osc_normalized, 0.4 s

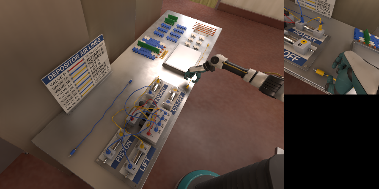R 420 -631 876, 8 34 -94, 97 -25 0, 12, tips 17 28 106, 17 66 108, 6 43 74, -10 40 65, -21 39 59. Base. Camera 629 145 1688, 8 -58 -81, -97 -23 7

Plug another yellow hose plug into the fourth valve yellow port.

[0.012, 0.078, -0.049, -0.005, -0.012, -0.012, 0.76, 0.000, 0.000, 0.000, 0.000, 0.000, 0.000, 0.000, 0.000, 0.000, 0.000, 0.000, 0.000, 0.000, 0.000, 0.000, 0.000, 0.000, 0.000]
